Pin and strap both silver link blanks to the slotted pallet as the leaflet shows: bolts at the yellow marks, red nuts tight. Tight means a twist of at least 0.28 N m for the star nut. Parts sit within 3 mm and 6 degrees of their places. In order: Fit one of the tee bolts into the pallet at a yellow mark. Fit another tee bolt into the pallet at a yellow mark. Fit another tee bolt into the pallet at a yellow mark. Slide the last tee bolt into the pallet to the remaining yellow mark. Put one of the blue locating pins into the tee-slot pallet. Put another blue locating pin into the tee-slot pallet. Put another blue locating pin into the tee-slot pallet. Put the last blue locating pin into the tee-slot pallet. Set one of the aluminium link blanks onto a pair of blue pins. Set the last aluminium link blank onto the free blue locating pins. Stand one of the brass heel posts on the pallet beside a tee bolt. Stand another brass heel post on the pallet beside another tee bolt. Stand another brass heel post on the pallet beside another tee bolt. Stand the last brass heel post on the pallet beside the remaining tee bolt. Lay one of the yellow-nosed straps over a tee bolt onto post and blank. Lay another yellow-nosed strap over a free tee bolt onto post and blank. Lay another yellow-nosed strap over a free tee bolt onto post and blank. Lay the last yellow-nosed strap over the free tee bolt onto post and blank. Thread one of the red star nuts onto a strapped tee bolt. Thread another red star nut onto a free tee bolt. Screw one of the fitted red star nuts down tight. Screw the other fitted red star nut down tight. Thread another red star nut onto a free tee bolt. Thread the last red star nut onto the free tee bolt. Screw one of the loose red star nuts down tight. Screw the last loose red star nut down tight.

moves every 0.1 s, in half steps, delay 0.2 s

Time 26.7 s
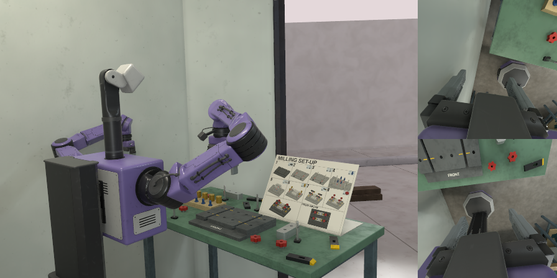C508 R508578605500600500573500432094e523538523 L390596744500600500573500432094e333563686

hold
R500496500 L500496500
R500484500e500484500 L500484500e500484500
R500468500e500468500 L500468500e500468500
R500450500e500450500 L500448500e500450500
R500436498e498440500 L500434498e502440500
R500430498e496436499 L500430498e502436500
R500434500e498438500 L500434500e502440500
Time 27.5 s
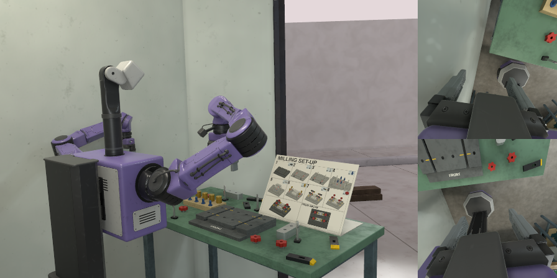C508 R508572605500600500573500432094e523531523 L390591744500600500573500432094e333556686

R500438500e498440500 L500440500e500442500
R500444500e500444500 L500444500e500444500
R500444500e500444500 L500446500e500444500
R500446500e500446500 L500444500e500444500
R500448500e500446500 L500446500e500446500
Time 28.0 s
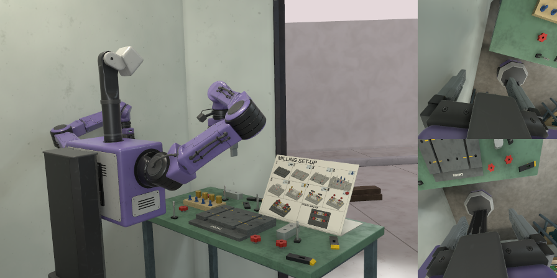C508 R508559605500600500573500432094e523519523 L390578744500600500573500432094e334544686

R500452500e502448500 L500450500e498448500
R500460500e504454499 L500462500e496454499
L500476500
hold
hold
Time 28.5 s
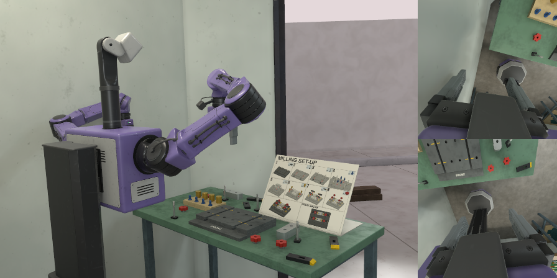C508 R508549605500600500573500432094e523509523 L390568744500600500573500432094e333534686

R500498500 L500498500
hold
hold
hold
B503500499
B514500496
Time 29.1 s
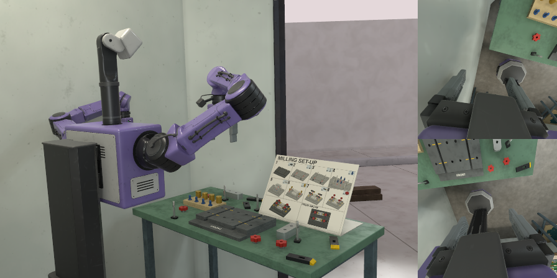C508 R508549605500600500573500432094e523509523 L390567744500600500573500432094e333534686

B530500492
B546500488
B556499486
B559499484
B555499485
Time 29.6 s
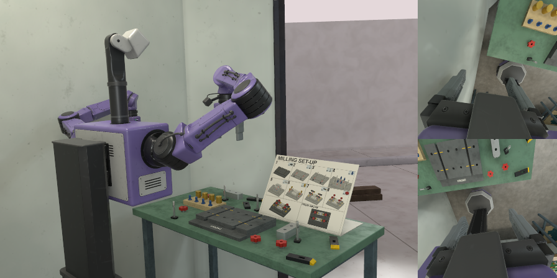C508 R520548613500600501571500430094e533509532 L405567756500600500571500430094e347534699

B544500489
B529500493
hold
hold
hold
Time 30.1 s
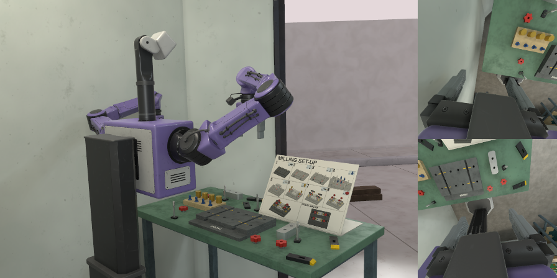C508 R536549624500600500569500427094e544509541 L426568770500600500569500427094e365534715

hold
hold
hold
hold
hold
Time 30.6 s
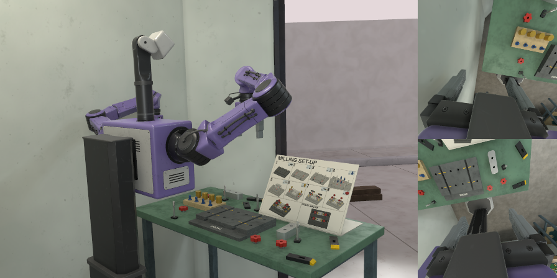C508 R535549623500600500569500427094e544509541 L425567770500600500569500427094e365534714

hold
hold
hold
hold
hold
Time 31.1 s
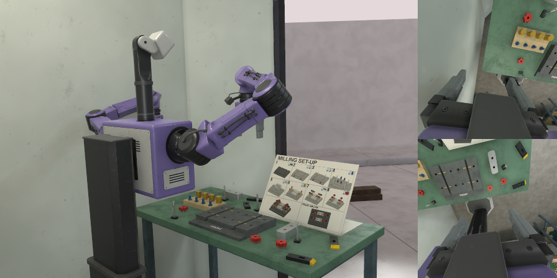C508 R534548623500600500569500427094e544509541 L425567769500600500569500427094e365534714

hold
L500502500502504500500
L505506507507510506500
L511514515514522509500
L518520522522534515500
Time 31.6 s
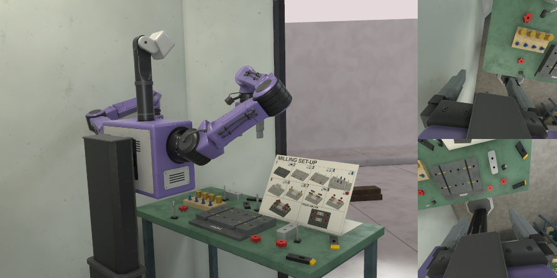C508 R534548623500600500569500427094e544509541 L425568770500600501568501426094e365534714

L527528526529548520500
L538532532536562526500e518498510
L554532537541576529500e522502513
L569530543547588532500e524504513
L587524544552600535500e526504513
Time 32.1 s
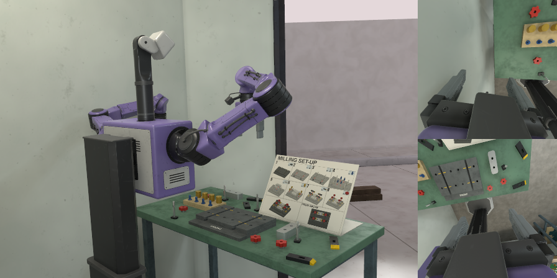C508 R534548623500600500569500427094e544509541 L431573775489597522538525411094e368533716

L608514542558610538500e528504514
L632504533561622541500e532502515
L658494516567630544500e532504515
L684490488570640545500e534508515
L708490448576648546500e534512515
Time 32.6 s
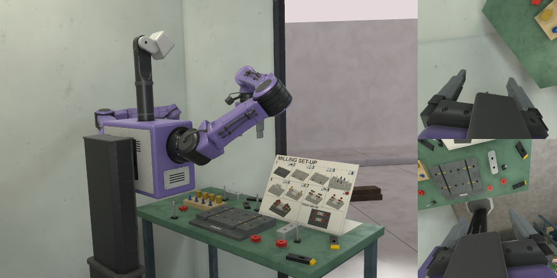C508 R534548623500600500569500427094e544509541 L452576783498577563459557429094e374533719

L724492401580656547500e536516515
L731498347585662546500e536518515
L724504292590668541500e540520514
L702504247595670534500e540520512
L667496222603666525500e534518511
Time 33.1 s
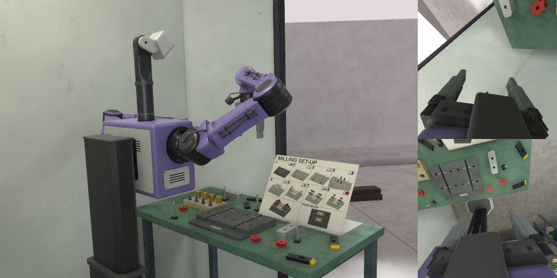C508 R535548623500600500569500427094e544509541 L496575764555546569418544536094e383535723

L624482221611660514500e529512508
L581470241618650503500
L541468268621642496500
L507480295624634490500
L476502318627630489500
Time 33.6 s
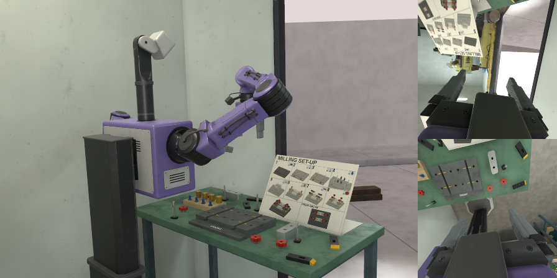C508 R535549623500600500569500427094e544509541 L522572712597525507500475597094e389536724

L451530341627626489500
L429556369624624490500
L412574401620622494500
L399590435615618497500e511482498
L394594468610614500500e511482498
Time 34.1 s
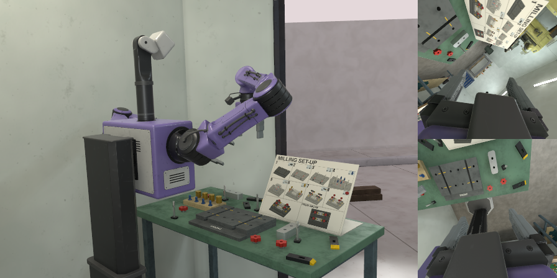C508 R535549623500600500569500427094e544509541 L514578680578540452553417516094e392532724

L392596501604608503500e509484498
L396588532596602507500e511480496
L401580555590596510500e513478495
L410566572583588515500e511478496
L420552582576582515500e511480496
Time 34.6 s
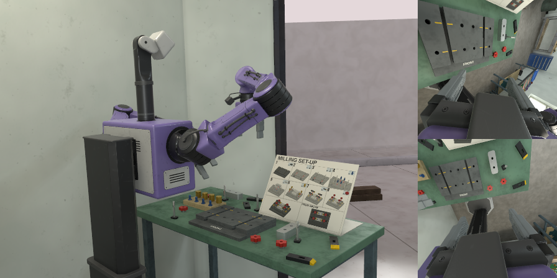C508 R534549623500600500569500427094e544509541 L492596679537579451530440426094e393529723

L432538586568572518500e511482496
L442526586562564519500e509482496
L453514582554554517500e509484496
L461506574546544515500e507486495
L469500561536536513500e509488496
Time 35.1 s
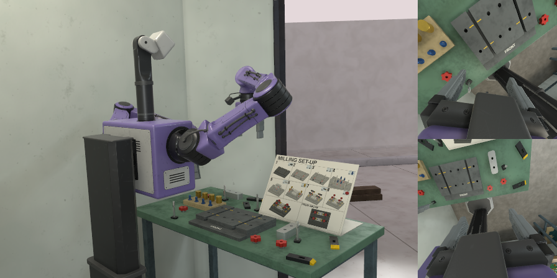C508 R534549623500600500569500427094e544509541 L478604695510598482489483402094e395526722

L478500547526526511500e507492497
L485498532518518510500e506494499
L494498519
hold
hold
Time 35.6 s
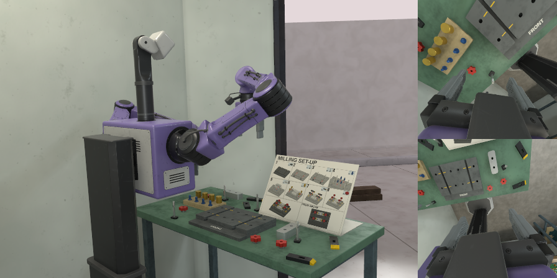C508 R535548623500600500569500427094e544509541 L474604704500600499472499404094e395524722

hold
R513524498500492500460 L482512496500500500460
R527550495500484500460 L465528493500500498460
R549584491500468500460 L441550488500500498460
R561604490500456500474 L426564483500500498471
R569620490500446500500e532584482 L414574481
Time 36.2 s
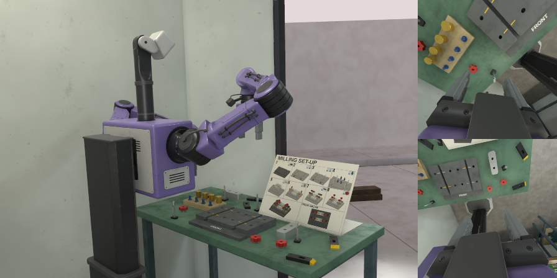C508 R537553623500600500572500431049e546513540 L471607704500600500471500404054e392526722

R572626488500440500500 L415578479
R574628488500438500500 L424576483
R576626489500438498500 L442572486
R576628489500440498500 L463558492e476536497
R576628489500440498500 L480544496e494522501
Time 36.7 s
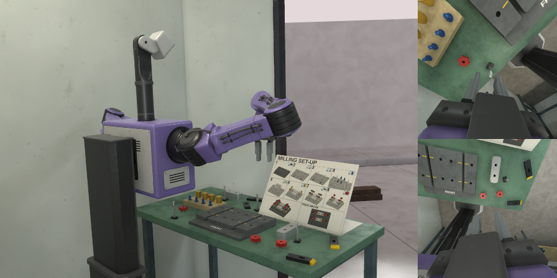C508 R551577621499600500593501463032e552528537 L455622700501600500472500404032e379536721

R576628489500440498500 L492528498e500512502
R576628489502440498500 Le506506501
R576628489502440498500 L500506500
R574626488502440498500
R565620491500444498500
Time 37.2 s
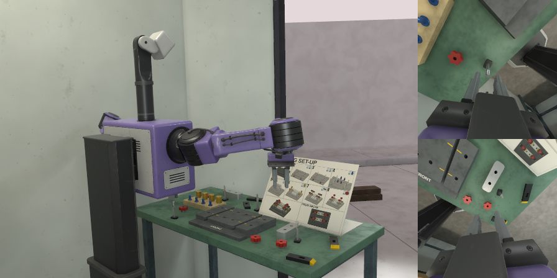C508 R566603619499600499600501504032e554539537 L451629700501600500471500404032e378539721

R553610492500450498500
R536588495500466498500e509528518
R521566498502480498500e506526511
R510538500502492498500
R504520501
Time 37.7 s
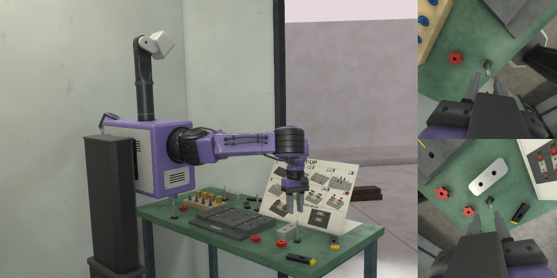C508 R577625617499600499593501537032e556545541 L451629700501600500471500404032e378539721

hold
hold
hold
R500518502 L498518498
R502536502 L499536496
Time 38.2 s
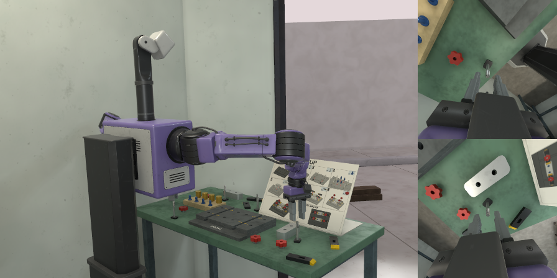C508 R578629617500600500592500539032e556546541 L451629700501600500471500404032e378539722

R502552502 L499552496
R502552502 L500554498
R500546500 L500546500
R498536500 L500534500
R500522500 L500522500
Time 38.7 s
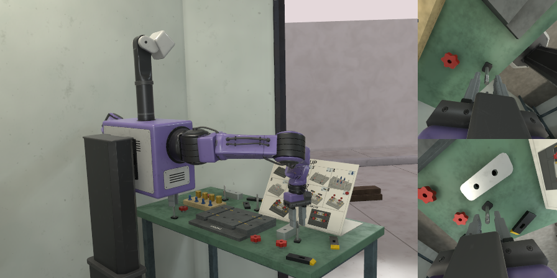C508 R578638617500600500592500539032e557548544 L451638699500600500471500404032e383540723

R500512500500500500468 L500512500500500500468
hold
hold
hold
R498498500 L500498500
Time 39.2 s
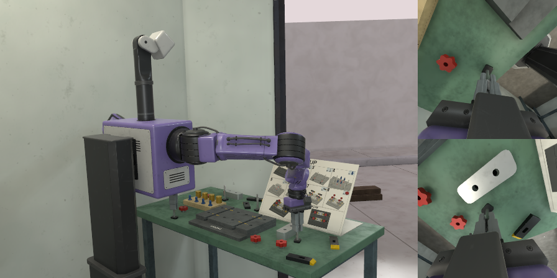C508 R578641617500600500592500539009e557548545 L451641699500600500471500404009e385541724

R496478501 L503486496500494500500
R487456503500502500500 L510470490500482500500
R463432513500508500500 L526460473500462500500e526482503
R433426519500512500500 L544458456500440500500e556476507
R402438529500516500500 L559466441500426500500e588472510
R387456536500518500500 L568476434500418500500e609470506
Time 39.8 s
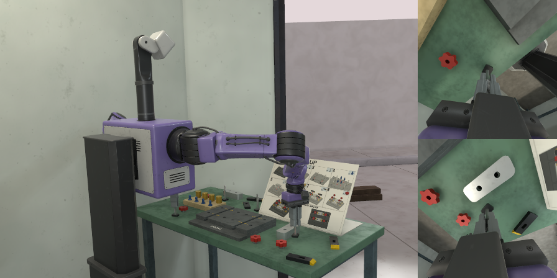C508 R573632619500600500593500536009e556546543 L455636696500600500488500401009e388538724

R376474538500520502500 L573484431500416500500e620472500
R371486541500520502500e510492539 L574488429498414500500e622476490
R369492541500520502500 L574488429498414498500e616480483
R369496541500520500500 L572490427498414498500e613482476
R370498539500520500500 L572494429500414498500e610486469
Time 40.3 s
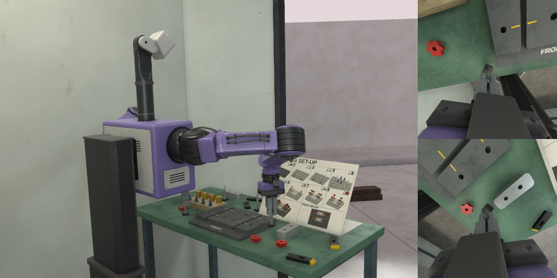C508 R549626626500600500597500524009e557543548 L469632683500600500545501411009e411533724

R370500539500520500500 L569500432500416498500e605490466
R370510539502520502500 L559512442498430498500
R376520538502520502500 L546524456498446498500
R396540530502516502500 L528534473498468500500
R424554523500512500500e497526577 L513536488
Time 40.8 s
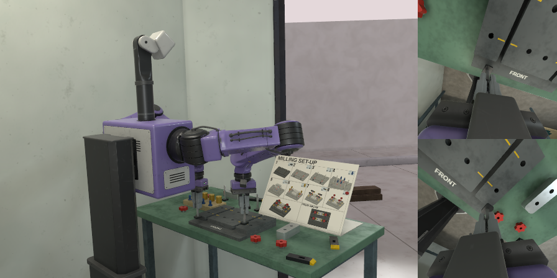C508 R523627634500600500600500510009e559541565 L482633670500600500584500446009e431531718

R456556514e496538550 L503528496
R480550506e499534524 L502516500
R494532501e500520508
hold
R502506500
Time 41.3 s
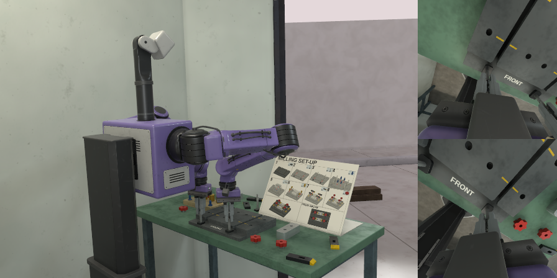C508 R513637637500600500600500504009e558546576 L484637668500600500588500452009e435534717

hold
hold
R503502505500502500500 L502502500500502500500
R507500507 L505500503500504500500
R515500515 L514500511
R522500521 L523500519
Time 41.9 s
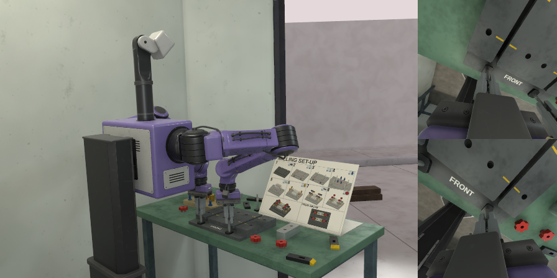C508 R513637637500600500600500504009e558546577 L484637668500600500587500451009e436534717

R524500523 L524500523
R522500521 L520500520
L514500513
hold
hold
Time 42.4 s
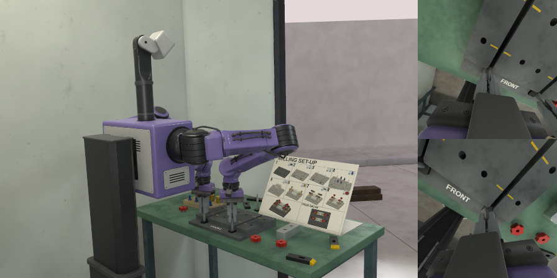C508 R517637641500600500600500503009e558546578 L488637672500600500587500450009e436534717

hold
R528500524 L527500526e497512504
R555500550 L555500552e502518502
R584500578 L584500578e508526500
R596500591 L596500591e515524495
R601500596 L601500594e524532491
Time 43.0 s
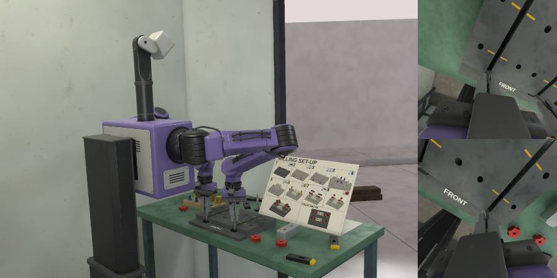C508 R522637646500600500600500504009e558546580 L493637676500600500587500450009e436536717

R598500591 L597498593e529536488
R584498578 L584498578
R565498560 L565498560
R541498537 L540498537
R522498521 L522498521
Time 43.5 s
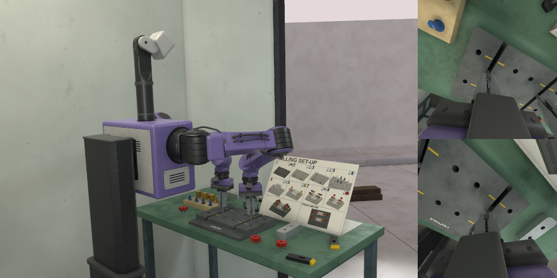C508 R541637664500600499600500504009e555549589 L512637694499600499587500450009e441542714

hold
R502500502502500500523 L504500503500500500523
L500500500500500500500
hold
hold
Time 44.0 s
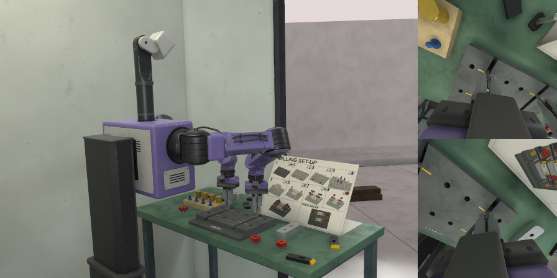C508 R545637667500600500600500504029e554549590 L516637698500600500587500450026e443543713

R500496500 L500496500
R500480500e503494495 L498480500
R500458500e504484491 L498458500
R500440500e504474489 L500438500e491478506
R499428506500504500500e502466492 L499428506500504500500e484462507
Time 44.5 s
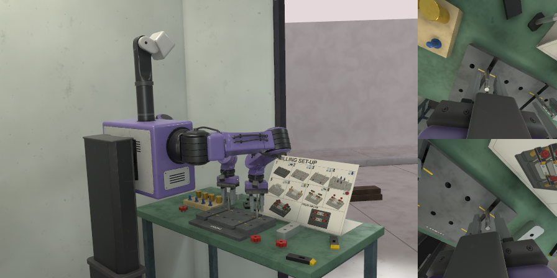C508 R545635667500600500600500504032e555549590 L516635698500600500587500450032e442542714

R498430532504522499500e493466515 L494436531500520500500e475474513
R499434567508542500500e483470542 L489448565500540500500e468486518
R497448604513564498500e468476569 L484470599500564500500e458510526
R497462628515578497500e455484589 L482490619500578500500e460526525
R497474638515586495500e442492603 L480504627500588500500e463536521
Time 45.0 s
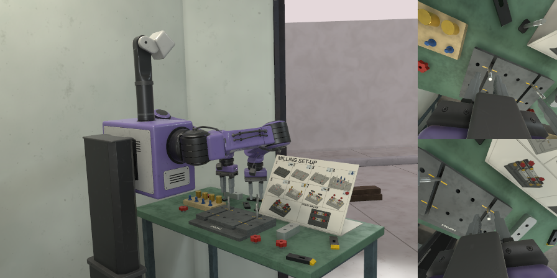C508 R545621675501600504599500485032e553542594 L515622706500600500577500436032e436538717

R498480638516588491500e429498608 L480510627500590500500e470540516
R501482627517588489500e422502603 L480510627502592500500e475542513
R502486611515586487500e416504593 L481510625502592500500
R501488584513570488500e428508573 L479512626502592500500
R500492561510552490500 L481512623500592500500
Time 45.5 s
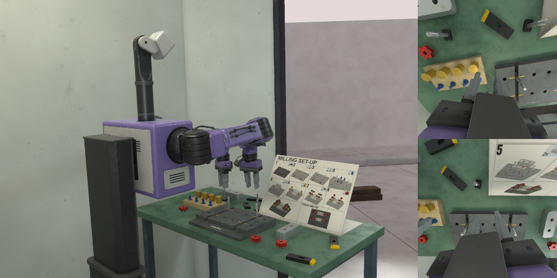C508 R544617702510599511573500432032e539542614 L510624731500600500525500403032e430546720

R501496535 L481510613500592500500
R503498517503514496500 L486508597502586500500
L491504574502568498500
R500500500 L493504554502546498500
hold
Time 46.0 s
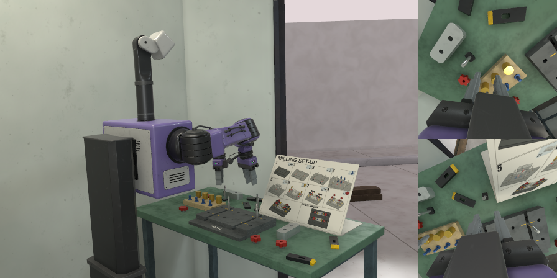C508 R544616710517598511555500417032e530543622 L507626753500600499465499406032e432552719

L499500514502510500500
hold
hold
L500500500
L500500500
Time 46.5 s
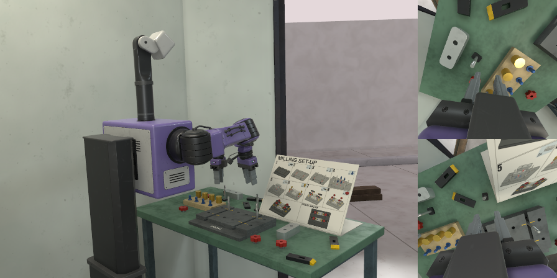C508 R544616710517598511555500417032e530543622 L506626757500600500455500411032e434553718

B504500500
B514500500
B526500499
B529500498
B521500496
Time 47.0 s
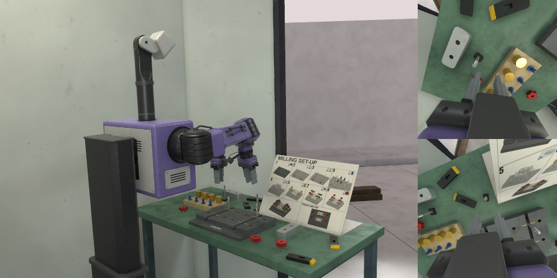C508 R546615713518598512556500417032e534543626 L508625761500600501456501410032e437553722

hold
hold
hold
R488490489502500498500
hold
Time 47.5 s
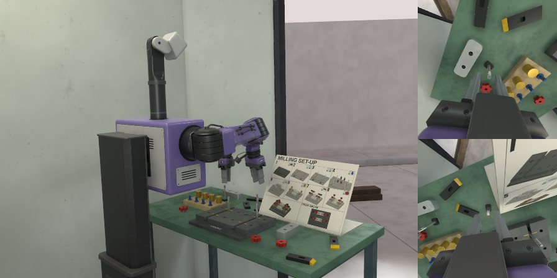C508 R553616716517598511555500416032e538543628 L515626764500600500455500411032e441553726

hold
R509508506
hold
hold
hold
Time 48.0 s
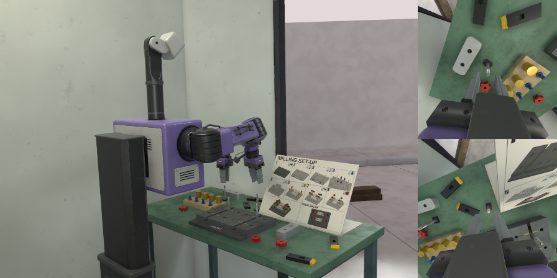C508 R552616717517598511555500417032e538543628 L514627765500600500455500411032e441553725

hold
hold
R502504502 L502504502
R498518500 L498510500
R496534497 L496518499
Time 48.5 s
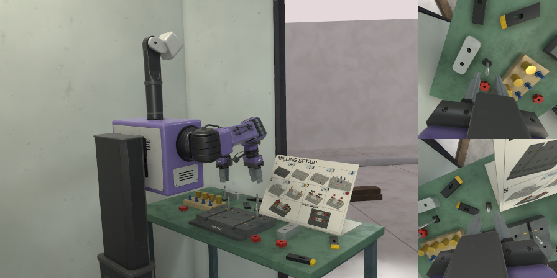C508 R552616717517598512555500417032e538543628 L514626765500600500455500411032e441553725

R498554498 L496518501
R500562500 L500514502
R500558500
R498544500
R498526498
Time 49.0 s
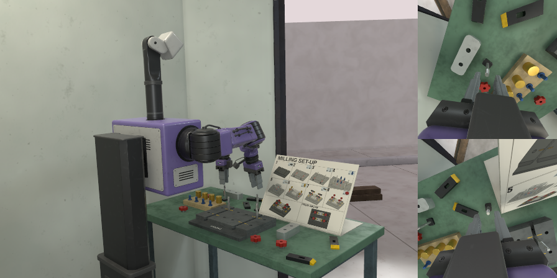C508 R552625717517598511555500417032e536548630 L513629765500600500455500411032e442554725

hold
R500504500
hold
hold
hold
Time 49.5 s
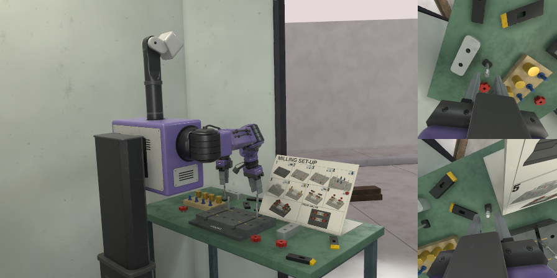C508 R551629716517598512555500417032e536550630 L513629765500600500455500411032e442554725

hold
L500518500
L500536502
L500552502
L502552502
L500546500
